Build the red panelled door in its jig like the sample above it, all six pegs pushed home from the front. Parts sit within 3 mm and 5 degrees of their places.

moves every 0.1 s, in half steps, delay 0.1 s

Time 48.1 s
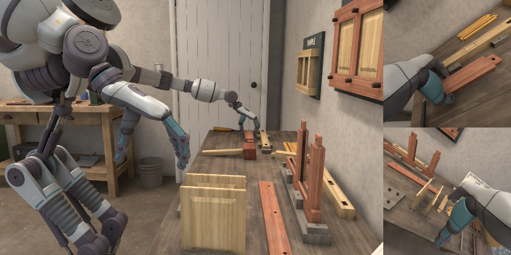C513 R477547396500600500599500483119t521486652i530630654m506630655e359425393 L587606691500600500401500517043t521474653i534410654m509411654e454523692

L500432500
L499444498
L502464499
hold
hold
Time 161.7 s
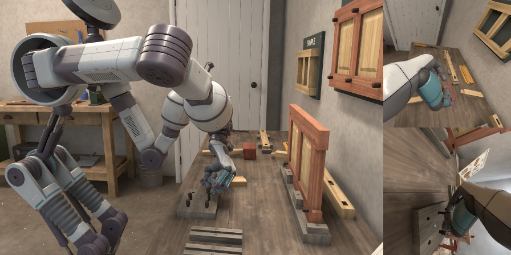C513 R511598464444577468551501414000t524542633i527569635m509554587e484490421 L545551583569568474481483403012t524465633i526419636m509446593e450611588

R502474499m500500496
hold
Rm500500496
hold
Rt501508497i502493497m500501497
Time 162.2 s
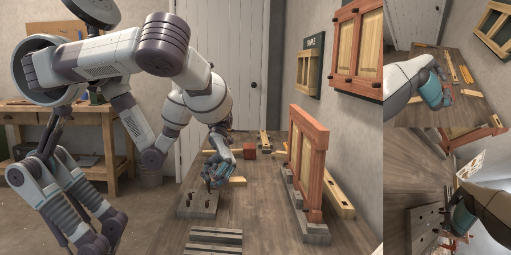C513 R511594464444577468550501414000t524542633i527569635m509554582e484488420 L545550583569568474481483403012t524465633i526419636m509446593e451611588

R500500504502500495500t501510496i502491496
R501500506504502490500m500502498
R499498509508502479500t501510495i501489494m500501499
R498496512512502471500e483488475
R495494515514502466500e479486470 Le500500500
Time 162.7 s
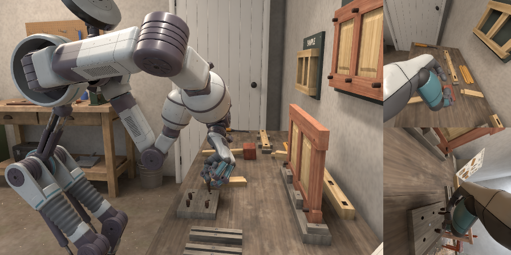C513 R512595466450581471550500413000t524543633i528569636m509556579e482488418 L545551584569568474481483403012t524465633i526419636m509446593e451611588

R496496517516502465500e478492468
R506494515515504463500e478494468 Le494492501
R507504512516506465500e478508468
R522496510516508465500e479500472 Le493492499
R524506510516510467500e484510477
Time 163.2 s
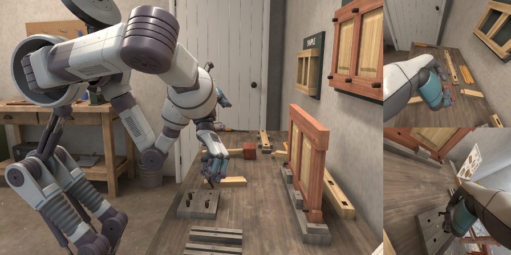C513 R514593470477596483547495412000t524542633i527569636m509556579e477486411 L545550583569567474480483403012t524465633i526419636m509446593e451610588

R527504508516512467500e484514477 Le508506499
R534496507518514466500e481510476
R532504508516514467500 Le504504500
R540498507516516465500e492516486
R540508507515516470500 Le509508501
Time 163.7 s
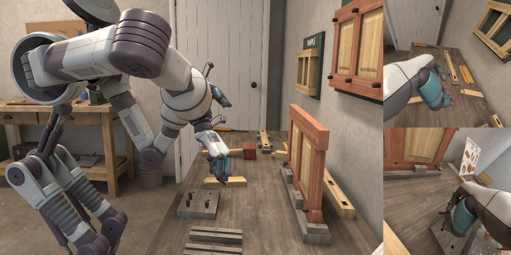C513 R523593473505600498535496407000t524542633i527569636m509556579e473489405 L545550583569567474480483403012t524465633i526419636m509446593e450610588

R551498507515518468500e498520494
R549500508515520468500e493544488 Le492494501
R545510505515520470500e491568484
R554502505515520470500e494562492
R559508505513520470500e496570495
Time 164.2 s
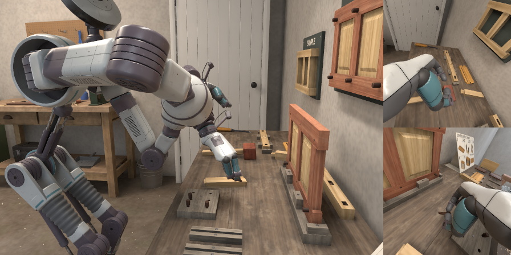C513 R537594475535593509518503402000t524542633i527569636m509556579e471501402 L545550583569568474481483403012t524465633i526419636m509446593e451611588

R568506506513522469500e494596501
R572506506511524469500e488628503
R576510505512524471500e483646511
R580508503511524469500e484644524
R579508501509522470500e486626534
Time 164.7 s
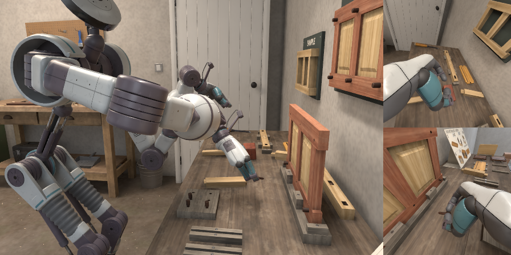C513 R554594476556582509501510401000t524542633i527569636m509556579e470524404 L545551584569568474481483403012t524465633i526419636m509446593e451611588

R572514502509520475500e489612541
R564514501507514480500e493584540
R552520500503508488500e495564535
R537518500e498544525
R523516499e496530517
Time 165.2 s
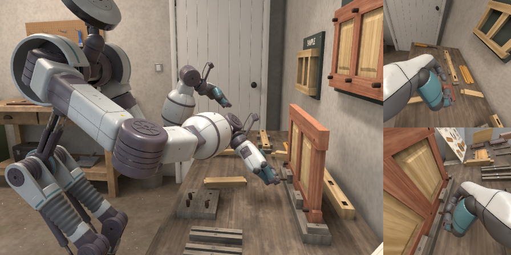C513 R572596476571570504488518402000t524542633i527569636m509556579e468548413 L545550584569568474481483403012t524465633i526419636m509446593e451611588

R511510500499500498500
hold
hold
hold
R503500501499500498500e498510505
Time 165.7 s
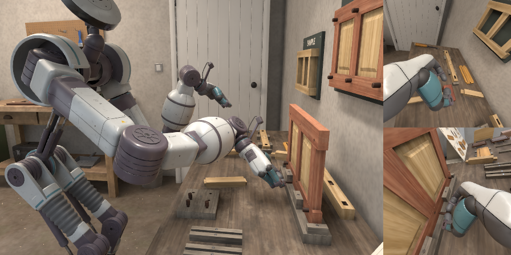C513 R575598475572569504488518402000t524542633i527569636m509556579e467552415 L545550583569568474481483403012t524465633i526419636m509446593e451611588

R507502501499502498500e498518510
R510502502499502498500e497524514
R512502502499502498500e497522514
R512500502e497520514
R511502500e497520512
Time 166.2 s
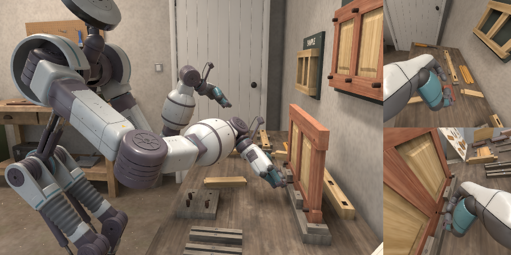C513 R577598476573569503487518403000t524542633i527569636m509556579e467556417 L545550583569568474481483403012t524465633i526419636m509446593e451611588

R511502500501500497500e496520510
R510500498e495518509
Re496512506
hold
hold
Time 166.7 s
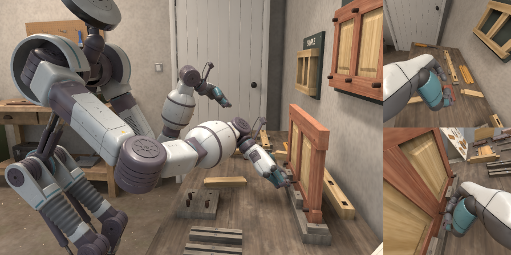C513 R579599475573568503487518403000t524542633i527569636m509556579e466561420 L545550583569568474481483403012t524465633i526419636m509446593e451611588

hold
hold
R503500501e501506506
R504500500e498514510
R506500499e495518513
R508500499e497518512
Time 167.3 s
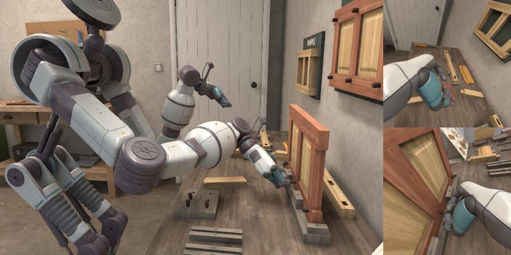C513 R580599475573568503487518403000t524542633i527569636m509556579e465562420 L545550583569568474481483403012t524465633i526419636m509446593e451611588

hold
hold
hold
hold
Rt501508497i502492496
Rt500503499i500497499e498508505
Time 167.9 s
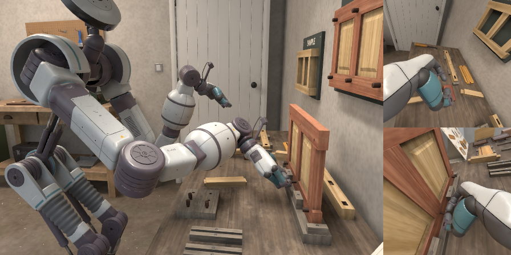C513 R580599475573568503487518403000t524543633i527569636m509556579e465564422 L545550583569568474481483403012t524465633i526419636m509446593e451611588

R503500501t500499500i500501500
Re497512508
Rt500498500
Rt500498500i500501500
Rt500496500i499504500
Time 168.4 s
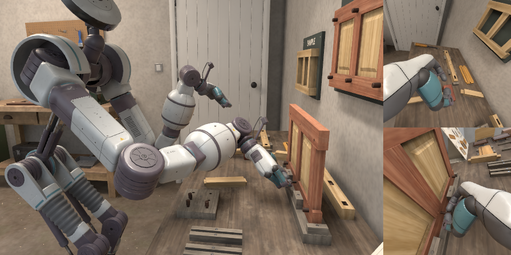C513 R581599475573568503487518403001t524541633i527571636m509556579e464566423 L545551583569568474481483403012t524465633i526419636m509446593e451611588

Rt500494500i499509499m500499504
Rt500493500i499510499m500498508
Rt500496500i499507499m500498509
Rt501500500i500503500m500499509
Rm500500506
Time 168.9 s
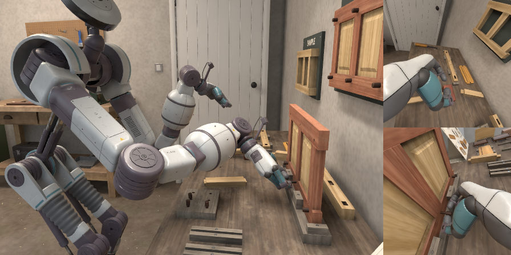C513 R581599475574568503487518403012t524534633i526581635m509554586e464566423 L545550583569568474481483403012t524465633i526419636m509446593e451611588

Rt500501500m500501504
Re498506505
Rm500500501e493514509
R498500501e491520510
R496502502e491520510
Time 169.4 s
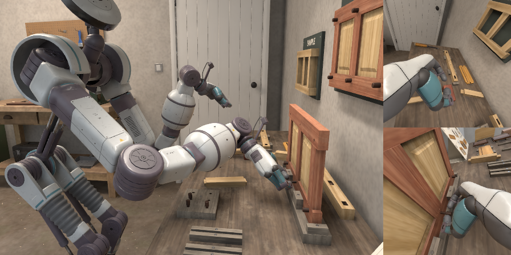C513 R581598475573568503487518403012t524536633i526581635m509554592e463569424 L545550583569568474481483403012t524465633i526419636m509446593e451611588

R488502503e488522507
R479498502e483524505
R469500504e475534506
R471500504e472538512
R480502504e482526510
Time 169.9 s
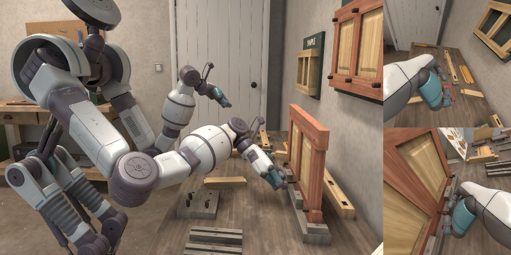C513 R577598476573568503487518403011t524536633i526581635m509554592e459574425 L545551583569568474481483403012t524465633i526419636m509446593e451611588

Re493510505
hold
hold
R502500510
R505500522
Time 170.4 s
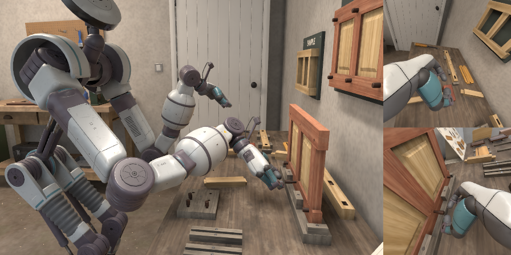C513 R574599476574568503487518403011t524536633i526581635m509554592e457577427 L545550583569568474481483403012t524465633i526419636m509446593e451611588

R508500534
R510500535e513512536
R512500523e506516534
R515500509e501516528
R515498500e503508516
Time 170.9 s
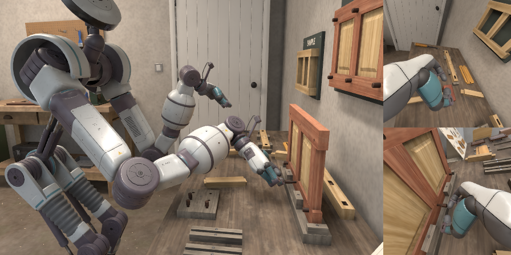C513 R577599483573568503487518403011t524536633i526581635m509554592e459579433 L545551584569568474481483403012t524465633i526419636m509446593e451611588

R516498497i500500501
R520500496
R524500494
R528502495
R530502494i499502502
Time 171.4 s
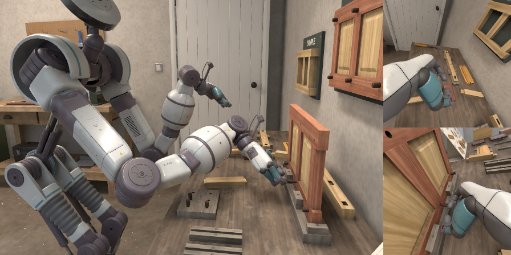C513 R579598483573568502486518403011t524536633i526580634m509554592e460580436 L545550583569568474481483403012t524465633i526419636m509446593e451611588

R528504495
R528502495
R529502496i499502503
R519502498i499502503
R504500500
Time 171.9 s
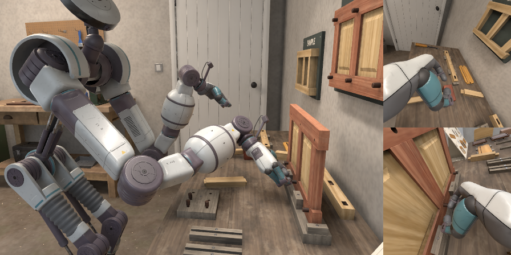C513 R583599482574568502485518403011t524536633i526580634m509554592e462580438 L545550583569568474481483403012t524465633i526419636m509446593e451611588

R492500501i499502504e495496487
R479502502
R471500504
R475498502i500499498
hold
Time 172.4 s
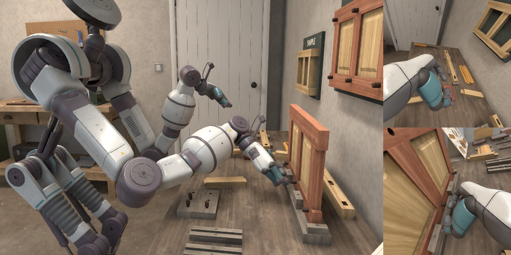C513 R580599483574568502486518403012t524536633i525582638m509554592e460580436 L545551583569568474481483403012t524465633i526419636m509446593e451611588

hold
Ri500499499
R500500500
R490494502499500503500
R478490500
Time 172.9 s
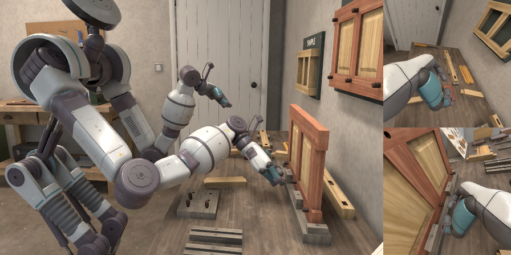C513 R578598483573568503487518403011t524535633i526581635m509554592e459581435 L545551583569568474481483403012t524465633i526419636m509446593e451611588

R462486497500500511500
R451486488502498519500e493494479
R446486481502498530500e498488475
R449492476501496534500e505478472
R464494487502496530500e529432446
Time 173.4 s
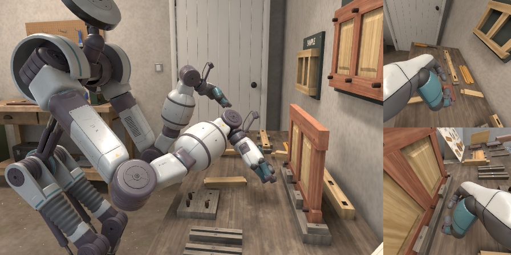C513 R568596481565576504485517403011t524536633i526581635m509554592e457580431 L545550583569568474480483403012t524465633i526419636m509446593e451611588

R474496485500498522500e547384421
R481498480501502517500e539392433
R479500481501502517500e518436460
R479500487503500516500e509460475
R479498487502498519500e511454476
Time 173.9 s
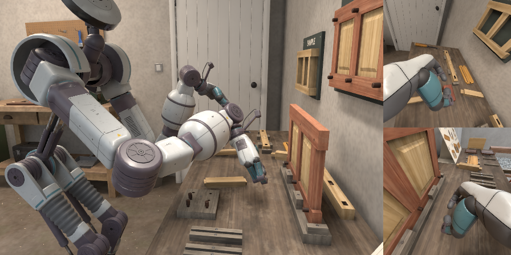C513 R560596478550586505483515403011t524536633i526581635m509554592e464561418 L545550583569568474481483403012t524465633i526419636m509446593e451611588

R471496482502498525500e517426464
R459494474501498534500e521404458
R449496467502498540500e519400457
R445496467504498544500e513408464
R445496469505498543500e509416470
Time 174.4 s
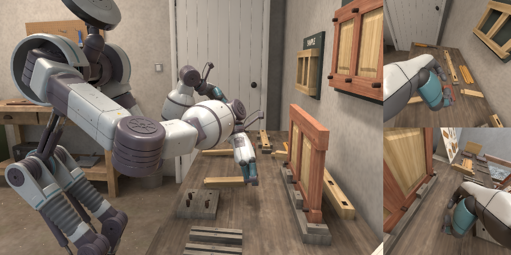C513 R550596473529595506482512402011t524536633i526581635m509554592e468543409 L545551583569568474481483403012t524465633i526419636m509446593e451611588

R447496468504496544500e508422477
R448498470504496544500e508430483
R448498470504498544500e507434486
R448500470503498542500e506438489
R448500470503496542500e509440496
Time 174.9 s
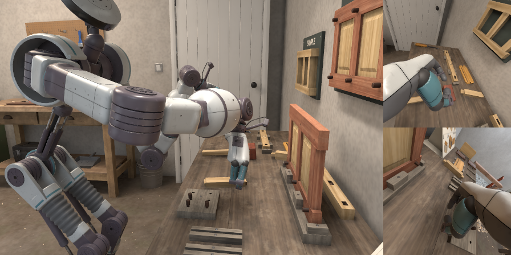C513 R535596465493599510481508402011t524536633i526581635m509554592e469524403 L545551583569568474481483403012t524465633i526419636m509446593e451611588

R448502470503496542500e507440497
R449502472502498540500e510448502
R452504473501498539500e508454503
R452504475503496538500e509458507
R455506476502496536500e510460509
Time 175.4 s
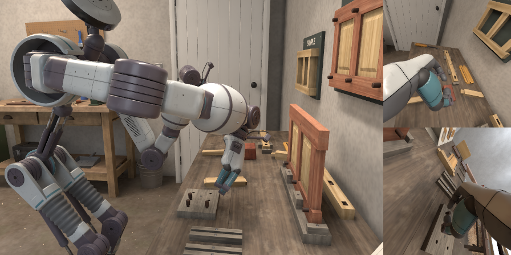C513 R520596458460591511481504402011t524536633i526581635m509554592e471511402 L545551583569568474481483403012t524465633i526419636m509446593e451611588

R458506477501498534500e512464512
R465504480501498528500e512472512
R477500486502498519500e508478509
R486502493500500511500e504490505
hold
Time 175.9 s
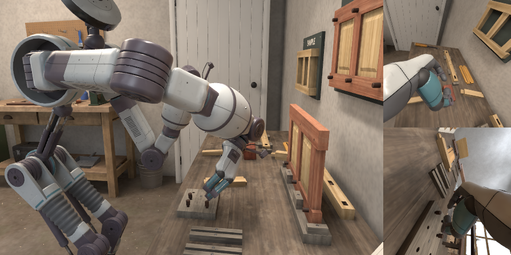C513 R509597453437577512483501401011t524536633i526581635m509554592e473502405 L545551583569568474481483403012t524465633i526419636m509446593e451611588

R500500500
hold
hold
hold
R500512500e505498507
R502524499502498499500e509496511
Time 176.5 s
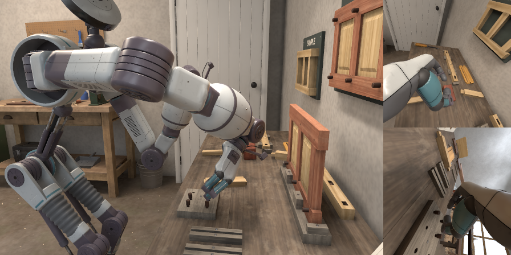C513 R508596453436576512482500402011t524536633i526581635m509554592e474502405 L545550583569568474481483403012t524465633i526419636m509446593e451611588

R502534499e510490513
R502536499t500501500i500498500e510498513
R503530501t500504500i500495500
R500524500
R499514498t500504500i500495500
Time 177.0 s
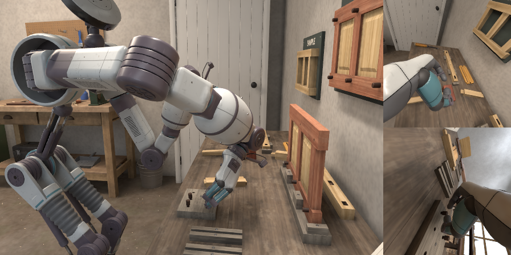C513 R509604453436576512483501401009t524536633i526579635m509554592e476502408 L545550584569568474481483403012t524465633i526419636m509446593e451611588

Ri500495500
Rt500502500i501495500
Rt500503500i501495500
Rt500503500i501495500
Rt500504500i500495500
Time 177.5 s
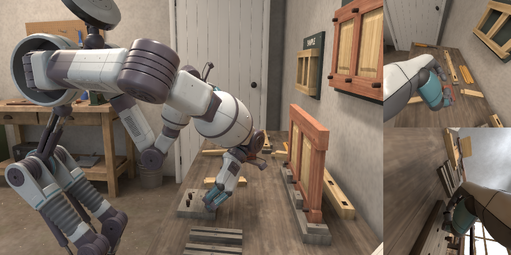C513 R509606452436576512483501401001t524541633i527571636m509554592e476503408 L545550583569568474481483403012t524465633i526419636m509446593e450611588

Rt500501500i500498500
Rt500502498i500498498
R501494502t501504497i501496497m500500497
R501484502t501506497i501494496m500499496
R500466500e500464500
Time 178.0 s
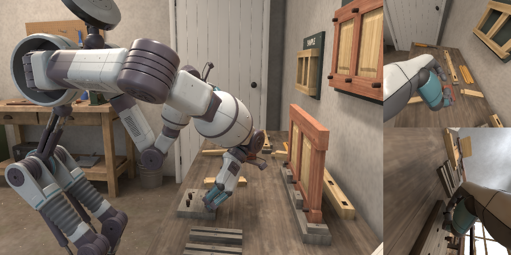C513 R509605453436576512483501401000t524542633i527569636m509554592e476503408 L545551583569568474481483403012t524465633i526419636m509446593e450611588

R500452500t501507497i502493496m500500496e502446504
R501450502m500500496e499446503
R501460502m500500496e498468501
R500480500500502500500m500500496e497486497
hold
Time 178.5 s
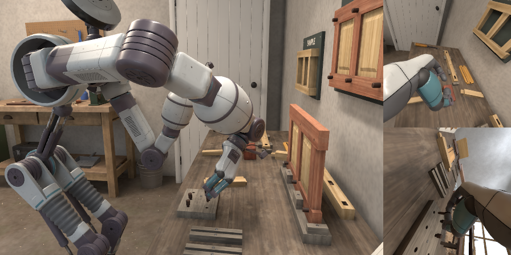C513 R509595453437576512483501401000t524542633i528569636m509553585e476493408 L545550584569568474481483403012t524465633i526419636m509446593e451611588

R499500498500500500500m500500496
hold
R500498500t501508497i501492496m500501497
R499492498500500496500t501510496i501490495
R498484496499498487500m500502499
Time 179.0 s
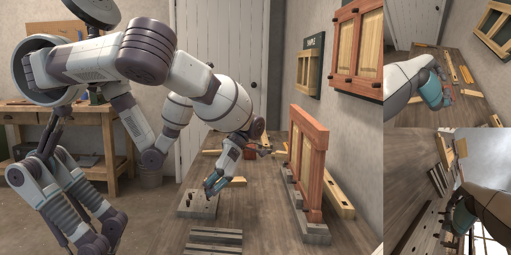C513 R509594453437577512483501401000t524542633i528569636m509554580e475492408 L545550584569568474481483403012t524465633i526419636m509446593e451611588

R496470491499498477500t502511495
R493458490500496470500t502511495m500501499
R494450485500496463500
R498450486499498461500
R508450483499500461500e448454459
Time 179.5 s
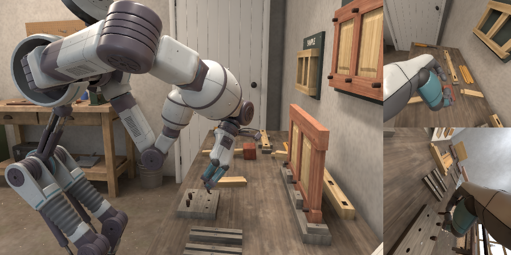C513 R509587450454588510486504401000t524542634i528569636m509556579e467485400 L545550583569568474480483403012t524465633i526419636m509446593e451611588

R518452481499500461500
R526452480498502460500
R529456481498502460500
R535456481501504461500
R539458479499504461500
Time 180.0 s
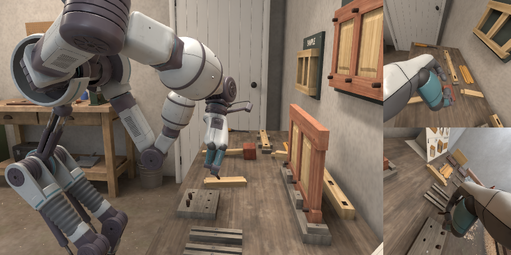C513 R516574445491599509488507401000t524542634i528569636m509556578e452475389 L545550583569568474480483403012t524465633i526419636m509446593e450611588

R544460477499506461500e465484478
R549460477498506460500e468486481
R553462477500508459500e474494485
R556462478498508460500e479498485
R562464476498508460500e485520485
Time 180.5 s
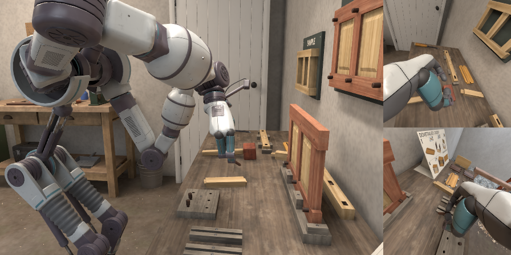C513 R529563439526596508485512402000t524542634i528569636m509556578e445473385 L545550584569568474481483403012t524465633i526419636m509446593e451611588

R570464475498508460500e489530485
R576468474498510460500
R583468476498510460500e504530494
R584470477499508461500e509544496
R581472476498508464500e514562496
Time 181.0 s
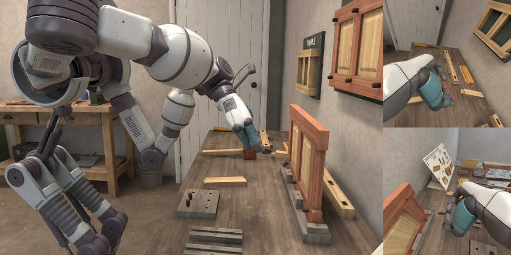C513 R550553433557582503482516403000t524542634i528569636m509556578e445481382 L545550583569568474481483403012t524465633i526419636m509446593e451611588

R573480478497508473500e517556499
R562488482498506481500e518540507
R546496491
R529498496
R513498499
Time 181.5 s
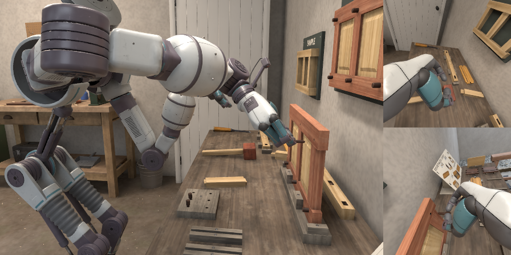C513 R565549428570572499480518404000t524542634i528569636m509556578e448489383 L545551583569568474481483403012t524465633i526419636m509446593e451611588

R502500499499500498500
hold
hold
R505502502499498498500
R508502503500498496500e499516498
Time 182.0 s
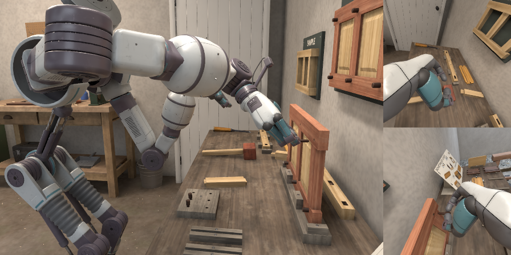C513 R567549428571571499481518404000t524542634i528569636m509556578e449489384 L545550583569568474481483403012t524465633i526419636m509446593e451611588

R510502504499498494500e502522499
R512502502499498494500e502524499
R512504502498498496500e504528500
R513498499e502522499
R511500500499500498500e502522499
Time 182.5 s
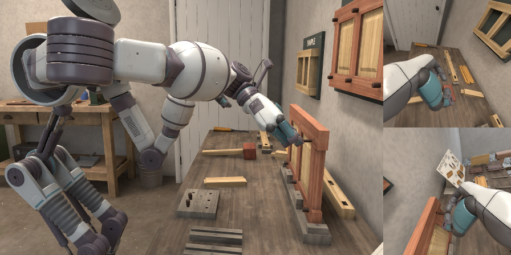C513 R569549429573568500483518403000t524542634i528569636m509556578e450494384 L545551583569568474481483403012t524465633i526419636m509446593e450611588

R508498499e503518501
R504502500
hold
hold
hold
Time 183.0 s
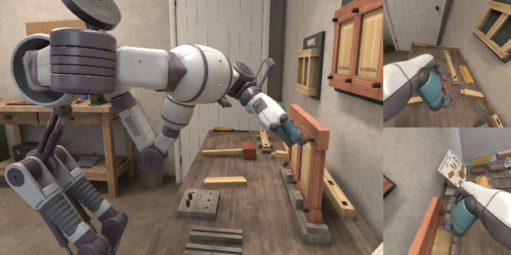C513 R571549429574568499483518403000t524542634i528569636m509556578e450498384 L545550583569568474481483403012t524465633i526419636m509446593e451611588

R504500498501500502500
R510500498502500504500
R514498498502500504500
R516498497501500506500
R516498497501500506500
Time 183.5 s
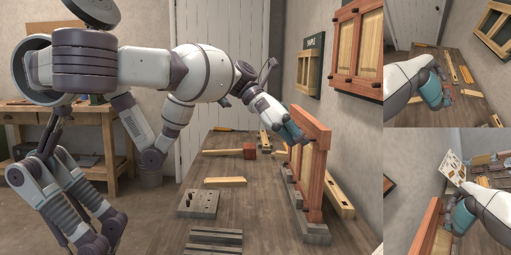C513 R573549428572569500483518403000t524542634i528569636m509556578e452497385 L545550583569568474481483403012t524465633i526419636m509446593e451611588

R514498498
R508498499501500502500
hold
hold
R492502501498500496500t502508497i501492495
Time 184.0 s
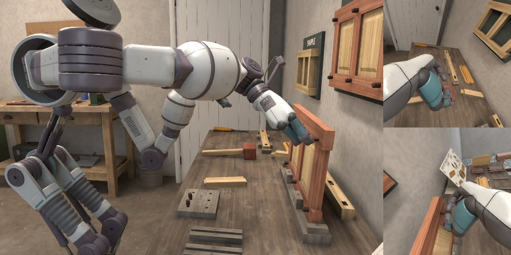C513 R575548428570571500482518403000t524543633i528569636m509556578e453497386 L545550583569568474481483403012t524465633i526419636m509446593e451611588

R484504503499500492500t500503499i500497498
R484504503499500492500t500499500i500501500
R492502501
R498502501t500498500i500501500
Ri500502500
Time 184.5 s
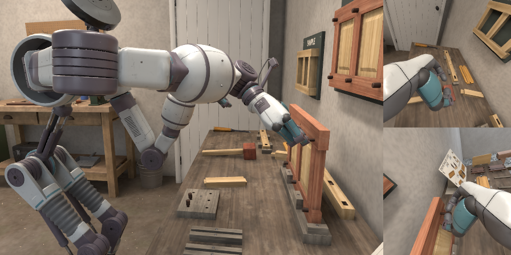C513 R573549428573568500483518403000t524542634i528570636m509556578e451498384 L545550583569568474481483403012t524465633i526419636m509446593e451611588

R498502501t500496500i500504500
R496500500t500494500i499508500m500499504
R487500501t500493500i498510499m500499507
R481500502t500496500m500501509e491494493
R476500504t500499500i499503499m500500508
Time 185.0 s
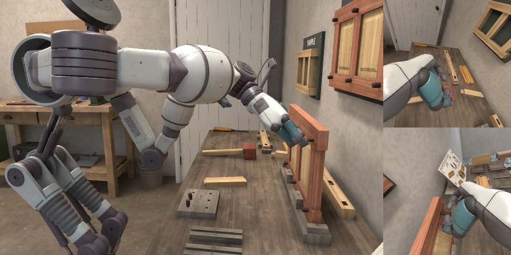C513 R572549429573568500483518403010t524536633i527577636m509555582e450498384 L545550583569568474481483403012t524465633i526419636m509446593e451611588

R474498505t500501500m499500507
R482498503m499499505
hold
hold
hold
